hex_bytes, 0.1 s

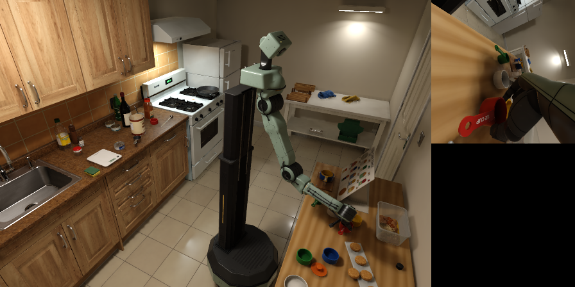R 761 1158 1056, 54 84 1, -2 0 100, 40, tips 20 14 149, 20 95 150, 8 52 80, -13 49 71. Base. Camera 2085, 0 52 86, 100 -1 0

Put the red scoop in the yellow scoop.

7798A775E7F78007E7C738008008008008008008008027EC80080B7DB800800800
